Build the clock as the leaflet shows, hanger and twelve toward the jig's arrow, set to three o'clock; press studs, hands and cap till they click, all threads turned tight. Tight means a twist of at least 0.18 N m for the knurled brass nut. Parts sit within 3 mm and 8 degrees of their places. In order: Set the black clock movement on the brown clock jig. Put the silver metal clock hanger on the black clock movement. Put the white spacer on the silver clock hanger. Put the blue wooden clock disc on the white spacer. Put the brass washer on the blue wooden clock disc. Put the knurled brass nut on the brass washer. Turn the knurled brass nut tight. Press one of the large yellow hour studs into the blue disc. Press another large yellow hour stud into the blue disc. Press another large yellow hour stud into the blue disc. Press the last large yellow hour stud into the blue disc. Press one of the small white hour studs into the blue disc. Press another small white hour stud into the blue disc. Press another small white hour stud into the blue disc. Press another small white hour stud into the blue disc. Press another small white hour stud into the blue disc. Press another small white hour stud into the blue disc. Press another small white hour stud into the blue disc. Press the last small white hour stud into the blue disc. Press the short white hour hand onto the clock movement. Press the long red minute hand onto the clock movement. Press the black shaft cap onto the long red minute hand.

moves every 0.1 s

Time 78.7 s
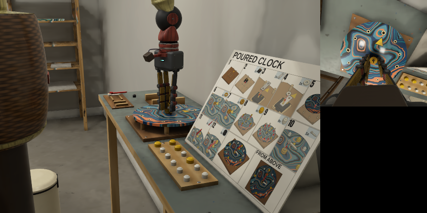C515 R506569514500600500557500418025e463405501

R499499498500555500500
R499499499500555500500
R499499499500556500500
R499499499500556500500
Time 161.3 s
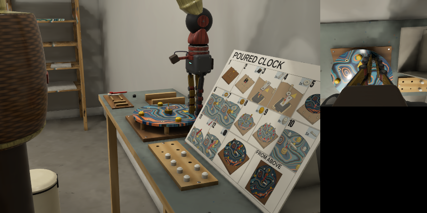C515 R529570509500600500531500405011e471415496

R500499499
hold
hold
hold
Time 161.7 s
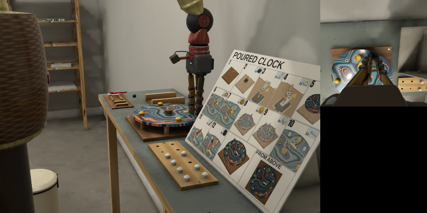C515 R529570509500600500531500405011e471414496

hold
hold
R499498499
hold
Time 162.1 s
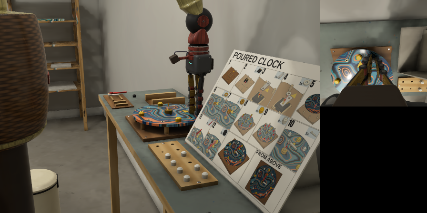C515 R529570509501600500531500405011e471414496

hold
hold
R499498499500500500511
hold
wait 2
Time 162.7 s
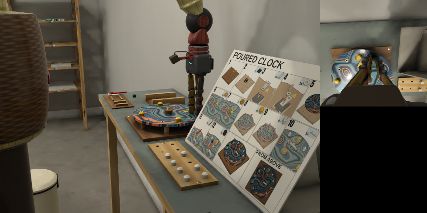C515 R529570509500600500531500405012e471414496

hold
hold
R499497499
R498491499
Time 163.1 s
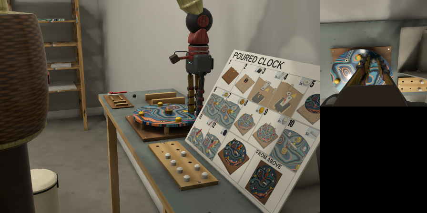C515 R529570509500600500531500405023e471414496

R497484497
R492479488
R485480477500500500503
R478488466
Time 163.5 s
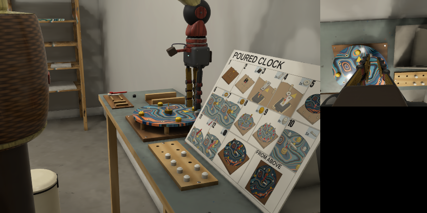C515 R527564506501600500531500405023e468406493

R474496458
R473502454
R476504452
R480506450
